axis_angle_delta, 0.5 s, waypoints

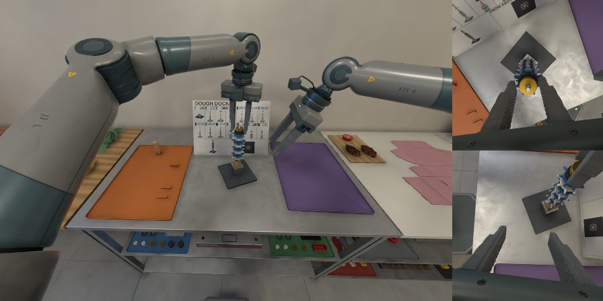R 571 -158 258, 6 42 -91, 99 -12 0, 74. L 660 -37 275, 1 0 -100, -32 -95 0, 40. Base. Head 1 40. Camera 142 0 589, 77 2 -64, 2 -100 0

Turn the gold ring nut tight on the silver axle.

right position: 0.0 0.0 0.0; rotation: -0.95 -0.31 -0.03 0.1
left position: 0.0 -0.1 0.0; rotation: -0.01 0.00 1.00 71.0
base: 0.0 0.0 0.0
head: 0.2 0.1
